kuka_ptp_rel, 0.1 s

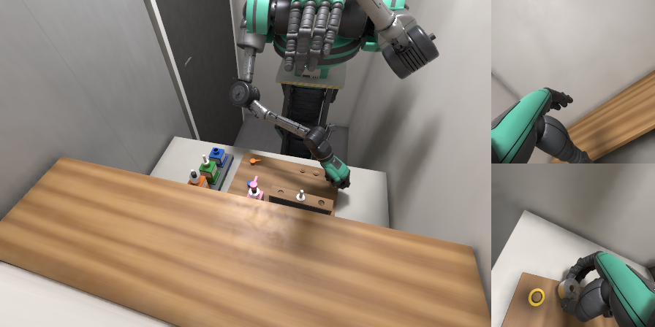R joints 44 7 -71 81 44 -54 -5, 398 165 52, 0 0 -100, 35 94 0, 29, tips 15 25 124, 24 69 125, 6 69 125, -10 41 57, -21 40 52. L joints 96 8 -48 83 25 -96 46, 582 2 624, 50 0 -87, -87 0 -50, 96, tips 15 12 123, 21 -106 124, 4 -106 125, -13 -107 122, -28 -104 102. Torso joints 354. Base. Camera 980 46 855, -57 -23 -78, -28 96 -8

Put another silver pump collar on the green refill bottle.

R: PTP_REL {A1 0.51, A2 2.23, A3 0.46, A4 2.47, A5 1.49, A6 -0.88, A7 -0.55}
R: GRIP(14.4)
R: SET_ring({ring_x -0.4, ring_y 0.9, ring_z -0.3})
